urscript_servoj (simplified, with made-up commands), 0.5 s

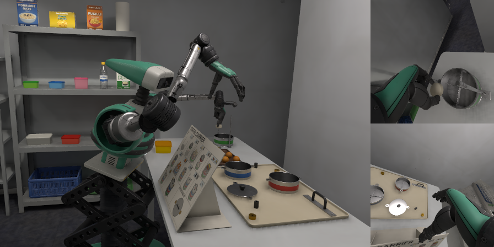R joints 130 37 -57 97 81 -115 55, 494 -136 1169, 0 0 -100, 100 0 0, 96, tips 15 -12 123, 21 106 124, 4 106 125, -13 107 122, -28 104 102. L joints 68 99 -48 89 57 -90 68, 407 693 884, -17 3 -99, -17 -99 0, 20, tips 15 -22 124, 15 -69 125, 6 -45 66, -10 -41 59, -22 -41 53. Torso joints 125. Base. Camera 575 -1300 1312, -19 96 -21, 98 20 3
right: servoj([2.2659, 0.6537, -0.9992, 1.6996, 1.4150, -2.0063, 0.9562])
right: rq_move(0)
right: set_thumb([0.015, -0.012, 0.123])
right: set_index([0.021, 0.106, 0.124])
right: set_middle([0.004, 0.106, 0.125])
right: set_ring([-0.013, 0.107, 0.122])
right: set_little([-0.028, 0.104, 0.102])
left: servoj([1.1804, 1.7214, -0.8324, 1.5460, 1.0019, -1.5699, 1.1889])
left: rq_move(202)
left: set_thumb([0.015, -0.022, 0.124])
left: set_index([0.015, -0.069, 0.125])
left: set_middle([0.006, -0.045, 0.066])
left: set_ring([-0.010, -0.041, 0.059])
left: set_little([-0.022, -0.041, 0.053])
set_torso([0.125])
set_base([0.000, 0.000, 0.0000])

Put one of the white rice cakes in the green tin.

left: servoj([1.1404, 1.7345, -0.8999, 1.5601, 1.0079, -1.4796, 1.2533])
left: rq_move(241)
left: set_thumb([0.015, -0.027, 0.124])
left: set_index([0.016, -0.064, 0.124])
left: set_ring([-0.011, -0.042, 0.059])
left: set_little([-0.021, -0.041, 0.053])
